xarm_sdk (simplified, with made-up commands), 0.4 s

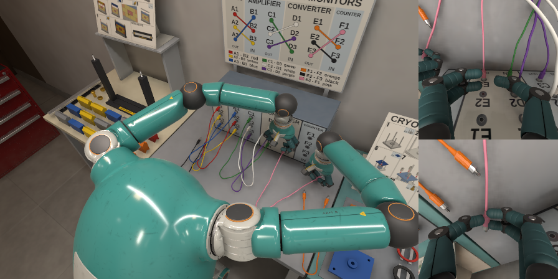R 508 -330 23, 12 -2 -99, 47 88 4, 3, tips 0 -14 131, 12 6 131, -12 6 132. L 513 -168 114, 14 2 -99, 2 100 2, 18, tips 0 18 130, 12 -17 130, -12 -17 130. Base. Camera -116 -351 868, 52 43 -74, 55 -83 -10
right.set_servo_cartesian([507.8, -330.1, 23.2, 177.7, 6.3, 151.8])
right.set_gripper_position(21)
right.move_thumb(0.0, -14.3, 130.5)
right.move_index(11.5, 5.5, 131.0)
right.move_middle(-11.5, 6.3, 132.5)
left.set_servo_cartesian([513.4, -168.1, 113.9, 178.6, 7.7, 178.6])
left.set_gripper_position(120)
left.move_thumb(0.0, 17.6, 129.8)
left.move_index(11.5, -17.3, 130.2)
left.move_middle(-11.5, -17.5, 130.3)
base.move(0.0, 0.0, 0.0)

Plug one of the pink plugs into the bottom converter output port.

right.set_servo_cartesian([514.0, -330.4, 3.5, 177.1, 6.5, 151.1])
right.set_gripper_position(0)
right.move_thumb(0.0, -2.3, 123.4)
right.move_index(11.5, -3.6, 125.8)
right.move_middle(-11.5, -5.6, 125.4)
left.set_servo_cartesian([499.3, -162.3, 160.6, 180.0, 7.6, 179.5])
left.set_gripper_position(119)
left.move_thumb(0.0, 17.4, 129.6)
left.move_index(11.5, -16.9, 130.1)
left.move_middle(-11.5, -17.9, 130.3)
base.move(0.1, 0.0, 0.0)
